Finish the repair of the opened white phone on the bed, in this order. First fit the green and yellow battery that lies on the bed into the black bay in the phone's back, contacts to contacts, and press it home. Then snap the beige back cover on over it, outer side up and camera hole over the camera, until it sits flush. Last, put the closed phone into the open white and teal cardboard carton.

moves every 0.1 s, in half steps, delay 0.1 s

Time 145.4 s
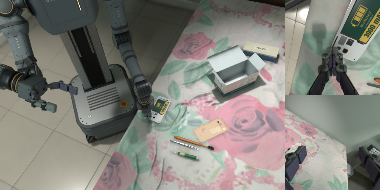C555 R427664362592513464474450417106e357718432 L475797423501600500599499485000e450737501

L500502502500670500500
L500502502500670500500
L500502502500670498500
L500502502500670498500
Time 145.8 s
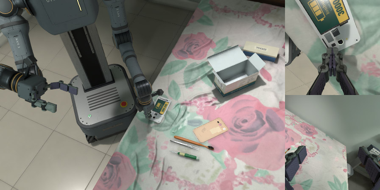C555 R427664362592513464474450417106e357718432 L475797423500600499550499413000e450737501

L500502502500670498500
L500502502502670500500
L500502502502670500500
L500502502502660500500
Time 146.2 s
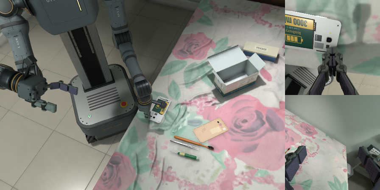C555 R427664362592513464474450417106e357718432 L475797423501600500463500407000e450737501

L500502502500620500500
hold
hold
hold
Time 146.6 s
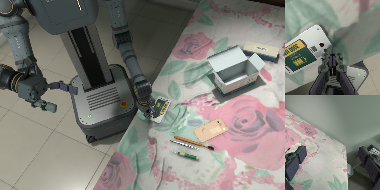C555 R427664362592513464474450417106e357718432 L475797423500600500417500445000e450737501

L500502502500506500500
hold
hold
L500496502
L500492502500492500500
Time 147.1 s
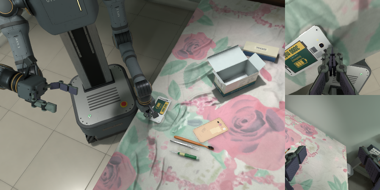C555 R427664362592513464474450417106e357718432 L475797423500600500415500447000e450737501

L500490502500452500500
L500492500500402500500
L500494500500364500500
L500496500498344500500
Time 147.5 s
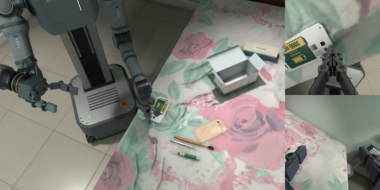C555 R427664362592513464474450417106e357718432 L475796423500600500427500432000e450737501

L500498502498336500500
L500498502498334500500
L500498502498332502500
L500498500500332502500
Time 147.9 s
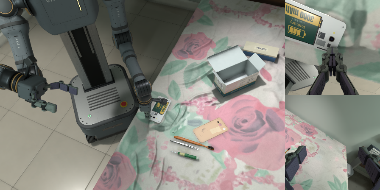C555 R427664362592513464474450417106e357718432 L475796423501600500492500400000e450737501

L500498502500332502500
L500498502500334500500
L500498502500334500500
L500498502500334500500
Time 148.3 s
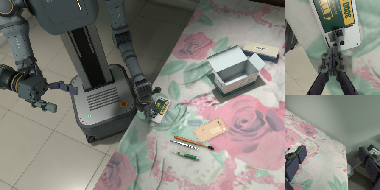C555 R427664362592513464474450417106e357718432 L475796423500600500580500440000e450737501

L500498500498332500500
L500498500498332500500
L498498500498332500500
L498500502498332502500
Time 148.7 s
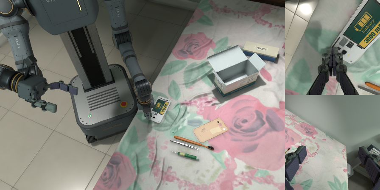C555 R427664362592513464474450417106e357718432 L475796423501600500597499525000e450737501

L498500502498332502500
L500498502498332502500
L500498502500334502500
L500498502500334502500
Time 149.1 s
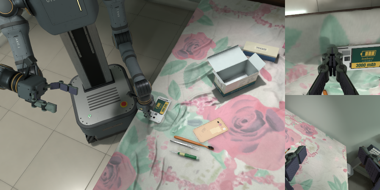C555 R427664362592513464474450417106e357718432 L475796423501600499541500591000e450737501

L500498500500334500500
L500498500498332500500
L500498500498332500500
L500498502498332500500
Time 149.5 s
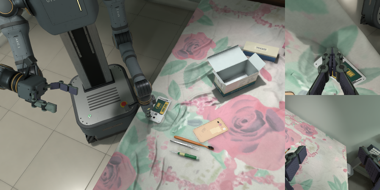C555 R427664362592513464474450417106e357718432 L475796423500600500454500589000e450737501

L500498502498332502500
L500500502500340502500
L500504502500382500500
L500508502500440500500
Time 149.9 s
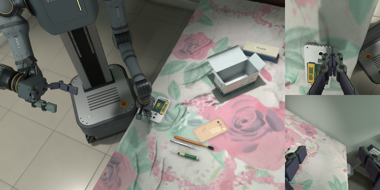C555 R427664362592513464474450417106e357718432 L475796423500600499402500520000e450737501

L500508500500520500500
L500504500500588500500
L500502502500634500500
L500502502500658498500
